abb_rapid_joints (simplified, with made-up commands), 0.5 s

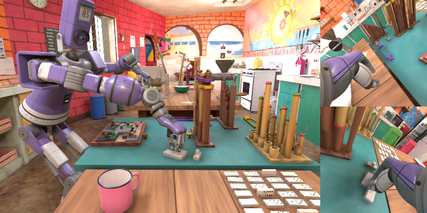R joints 119 24 -107 45 73 -45 48, 755 -235 794, 0 0 -100, 97 -23 0, 2, tips 15 34 125, 16 58 126, 7 43 69, -10 40 61. L joints 62 86 -15 140 67 -84 60, 421 300 951, 0 0 -100, -99 -16 0, 14, tips 15 -26 125, 15 -67 125, 6 -44 74, -10 -40 66. Torso joints 330. Base. Camera 901 -939 1128, -28 93 -22, 96 29 -1
T_ROB_R: MoveAbsJ [118.8,24.0,-107.4,44.9,73.4,-44.8,47.8], v10, fine, tool0;
T_ROB_R: g_MoveTo 1.6;
T_ROB_R: Set_thumb [14.7,34.0,124.5];
T_ROB_R: Set_index [15.8,57.9,126.2];
T_ROB_R: Set_middle [6.5,43.4,69.4];
T_ROB_R: Set_ring [-10.0,40.5,61.3];
T_ROB_L: MoveAbsJ [61.9,85.8,-14.6,140.0,66.6,-83.6,59.7], v10, fine, tool0;
T_ROB_L: g_MoveTo 14.2;
T_ROB_L: Set_thumb [15.4,-26.3,124.5];
T_ROB_L: Set_index [15.3,-67.1,125.5];
T_ROB_L: Set_middle [6.2,-43.9,74.0];
T_ROB_L: Set_ring [-10.2,-40.3,65.7];
Set_torso [330.0];
Set_base [0.0,0.0,0.0];

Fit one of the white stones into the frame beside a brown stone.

T_ROB_R: MoveAbsJ [125.2,29.0,-110.3,56.2,73.6,-48.0,51.2], v100, fine, tool0;
T_ROB_R: g_MoveTo 0.0;
T_ROB_R: Set_thumb [16.0,48.0,120.5];
T_ROB_R: Set_index [18.3,42.7,121.1];
T_ROB_R: Set_middle [6.6,43.4,64.9];
T_ROB_R: Set_ring [-9.9,41.5,57.1];
T_ROB_L: MoveAbsJ [61.7,86.1,-14.6,140.1,66.6,-83.3,59.9], v10, fine, tool0;
T_ROB_L: g_MoveTo 14.3;
T_ROB_L: Set_thumb [15.5,-26.2,124.5];
T_ROB_L: Set_index [15.2,-67.3,125.5];
T_ROB_L: Set_middle [6.6,-43.8,73.4];
T_ROB_L: Set_ring [-10.3,-40.8,65.5];
